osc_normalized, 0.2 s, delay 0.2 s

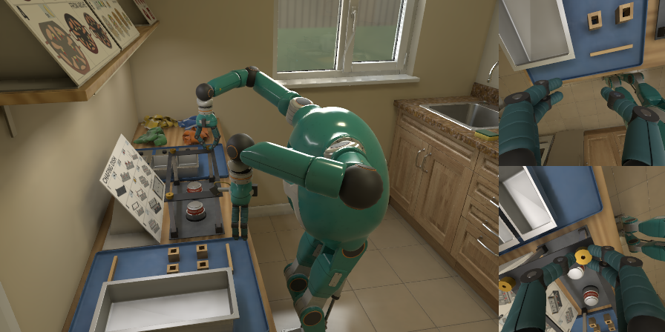R 423 -296 186, 0 0 -100, -94 34 0, 14, tips 0 -16 144, 12 16 146, -12 14 146. L 360 342 200, 1 1 -100, -25 -97 -1, 57, tips 0 38 145, 12 -37 147, -12 -37 147. Base. Camera 456 1148 775, -13 -89 -43, -99 15 -1

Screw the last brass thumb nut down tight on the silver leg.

[-0.004, -0.010, 0.000, 0.002, 0.004, -0.668, 1.00, 0.000, 0.000, 0.000, 0.000, 0.000, 0.000, 0.000, 0.000, 0.000, 0.000, 0.000, 0.000, 0.000, 0.000, 0.000, 0.09, 0.000, 0.000, 0.000, 0.000, 0.000, 0.000, 0.000, 0.000, 0.000, 0.000, 0.000, 0.000]
